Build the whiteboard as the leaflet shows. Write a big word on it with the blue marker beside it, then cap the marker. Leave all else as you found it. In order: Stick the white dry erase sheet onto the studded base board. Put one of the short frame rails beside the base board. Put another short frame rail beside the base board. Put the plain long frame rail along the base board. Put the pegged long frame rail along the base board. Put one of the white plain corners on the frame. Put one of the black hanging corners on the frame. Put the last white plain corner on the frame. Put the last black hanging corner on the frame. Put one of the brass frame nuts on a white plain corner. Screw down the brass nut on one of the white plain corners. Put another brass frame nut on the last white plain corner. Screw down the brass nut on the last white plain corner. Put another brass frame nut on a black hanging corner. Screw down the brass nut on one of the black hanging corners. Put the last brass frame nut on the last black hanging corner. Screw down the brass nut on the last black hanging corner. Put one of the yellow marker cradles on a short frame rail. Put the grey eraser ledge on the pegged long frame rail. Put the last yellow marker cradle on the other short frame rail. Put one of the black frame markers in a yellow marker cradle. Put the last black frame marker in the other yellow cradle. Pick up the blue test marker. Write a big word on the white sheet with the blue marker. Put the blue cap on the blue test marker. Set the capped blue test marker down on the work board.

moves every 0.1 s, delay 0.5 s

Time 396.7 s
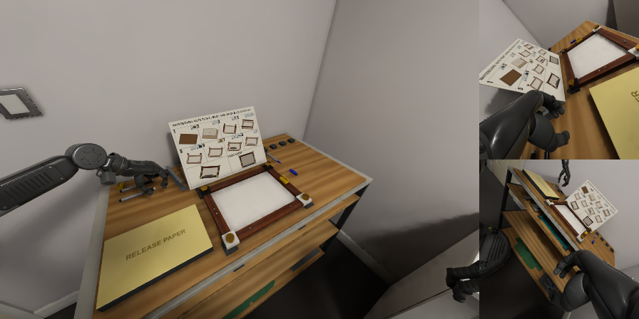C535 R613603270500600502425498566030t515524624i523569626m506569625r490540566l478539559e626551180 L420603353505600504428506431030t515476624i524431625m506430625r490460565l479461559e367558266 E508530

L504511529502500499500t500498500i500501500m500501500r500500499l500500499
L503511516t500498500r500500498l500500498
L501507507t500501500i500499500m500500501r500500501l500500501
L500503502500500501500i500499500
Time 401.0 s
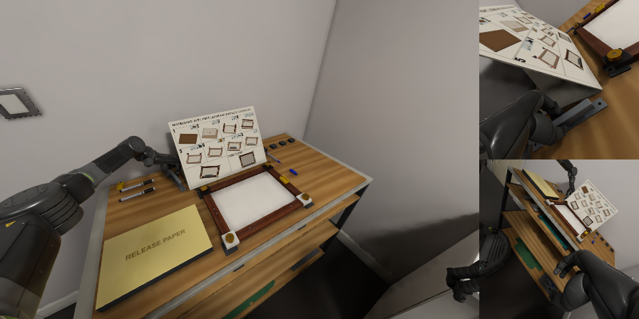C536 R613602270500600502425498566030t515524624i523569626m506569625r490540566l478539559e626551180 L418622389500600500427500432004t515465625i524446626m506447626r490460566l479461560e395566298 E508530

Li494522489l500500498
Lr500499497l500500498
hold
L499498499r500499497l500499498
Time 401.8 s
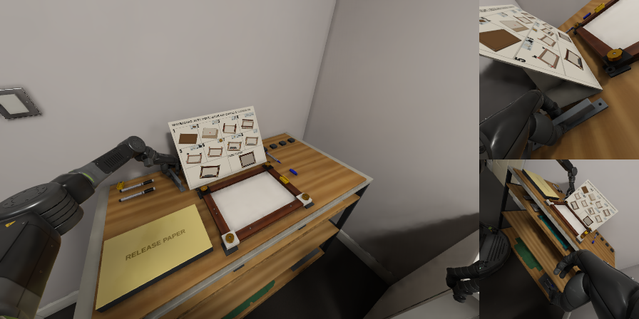C536 R613602270500600502425499566030t515524624i523569626m506569625r490540566l478539559e626551180 L418622389501600500427500432000t515462623i524448626m506448624r490459559l479460554e395566298 E508530

L494476484
L498476476500499500500r499499499e473486478
L504479468500498500500
L512485461500496500500
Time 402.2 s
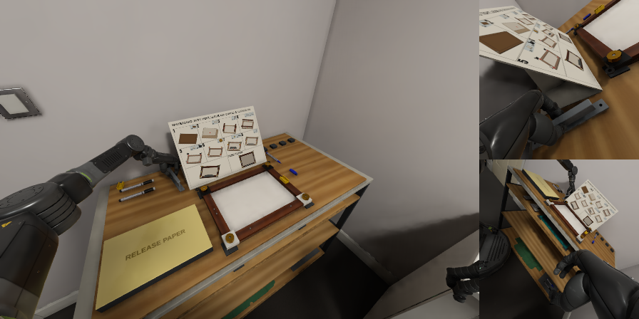C536 R613602270500600502425499566030t515524624i523569626m506569625r490540566l478539559e626551179 L417619388500600500427500432000t515463624i524449626m506447624r490459557l478459552e393565297 E508530

L519490457500494500500
L526493455500491500500
L531495457499489499500
L536496464499487499500
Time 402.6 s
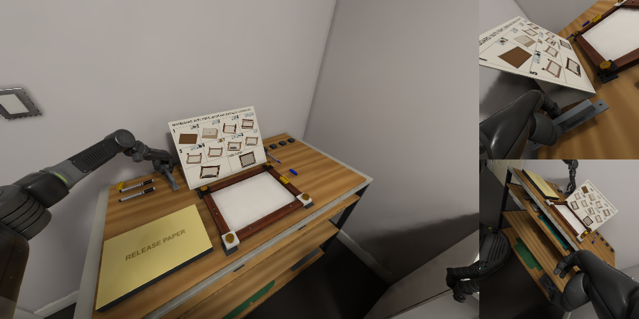C535 R613603270500600502425498566030t515524624i523569626m506569625r490540566l478539559e626551180 L417610379500600501428500431000t515463624i524449626m506447624r490458556l478458551e383560288 E508530

L541497472499485499500
L546497480500484499500
L550498485500483499500e513497520
L552499488500482499500e519497528
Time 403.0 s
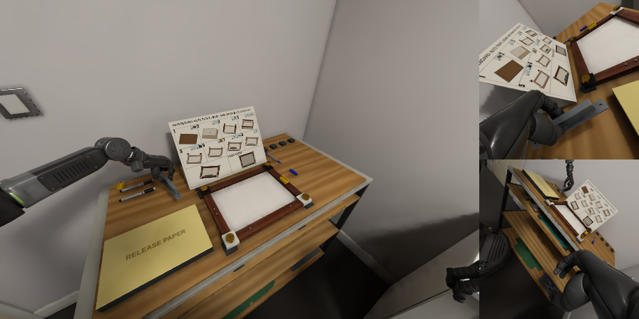C535 R613603270500600502425498566030t515524624i523569626m506569625r490540566l478539559e626551180 L426607361500600501437500423000t515463624i524449626m506447624r489457556l478458551e372558276 E508530

L552499489500481499500e526499534
L551500489500481499500e531502536
L551499489500481499500e539502539
L552500488500481499500e546502540
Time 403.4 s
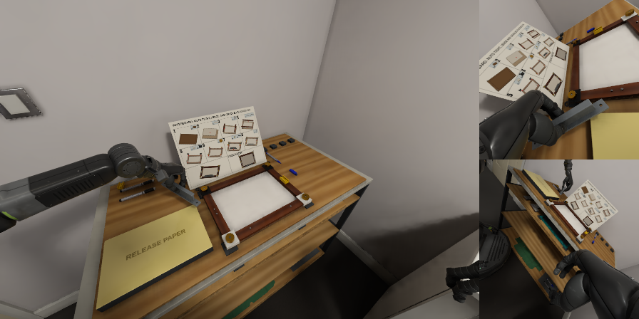C535 R613603271500600502425499566030t515524624i523569626m506569625r490540566l478539559e626551180 L445606352500600501455501410000t515463624i524449626m506447624r489457556l478458551e374557278 E508530

L552500488500481500500e552502539
L551499488501481500500e559501536
L551499488501481500500e564502532
L550499489501481499500e566502526
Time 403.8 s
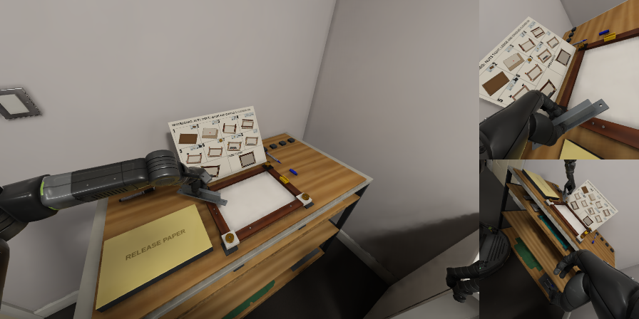C535 R613603270500600502425498566030t515524624i523569626m506569625r490540566l478539559e626551180 L466606347501600502481502402000t515463624i524449626m506447624r489457556l478458551e387557293 E508530

L551499488500481499500t507462479i493522488m498517490e569503520
L550499488500481500500e570496514
L551500487500482500500e572484508
L547502488501483500500e568476501
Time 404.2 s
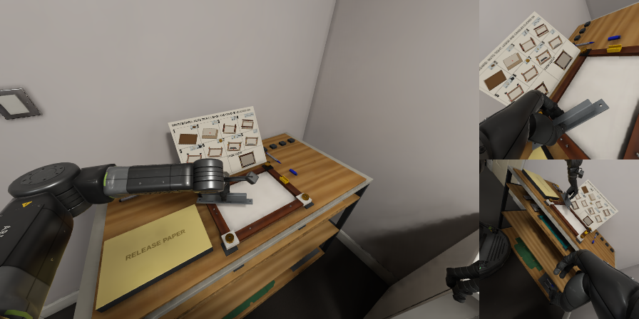C536 R613603270500600502425499566030t515524624i523569626m506569625r490540566l478539559e625551180 L488606342500600503508503400000t515463624i524449626m506447624r489457556l478458551e410558308 E508530

L541504490501485500500e560477496
L530506493501488500500e546484494
L517507496501493499500e528493495
L508505498500497499500e514498497
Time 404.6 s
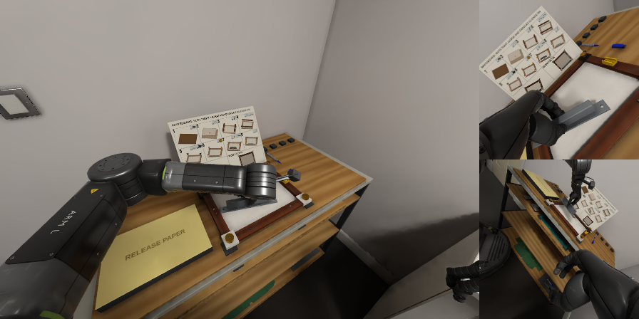C536 R612602270500600502425499566030t515524624i523569626m506569625r490540566l478539559e625551180 L509606337500600503535503406000t515463624i525449625m507447625r489457556l478458551e438556314 E508530

L502504499e508499498
Le504500499
L499500500
L499500500500500500500
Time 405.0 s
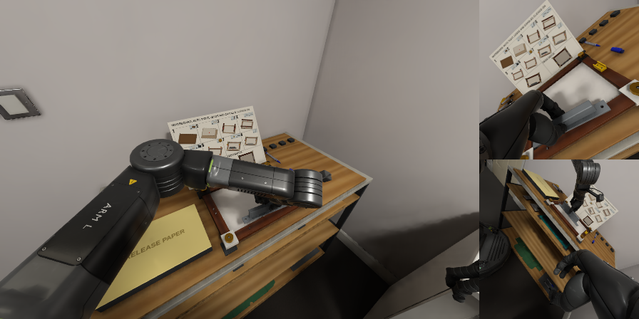C535 R612603270500600502425498566030t515524624i523569626m506569625r490540566l478539559e625551180 L522609334499600505550505414000t515463624i525449625m507447625r489457556l478458551e457549312 E508530

hold
hold
L498500500500499500500
L498502500500498500500
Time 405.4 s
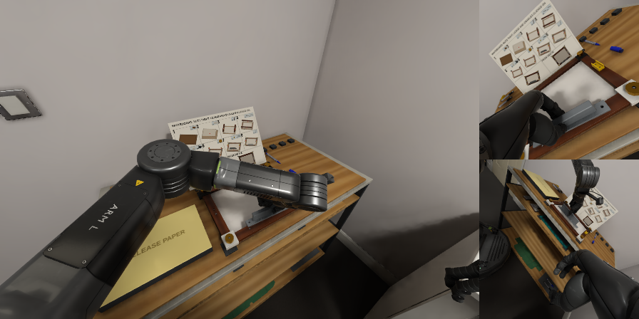C535 R612603271500600502425498566030t515524624i523569626m506569625r490540566l478539559e625551180 L523611334499600504551504414000t515463624i525449625m507447625r489457556l478458551e459549312 E508530

L499505500499497500500
L499506500499496500500e505513500
L499506499499496500500t508461478i492522487e504515500
L498504499499497500500e503513500
L499501500
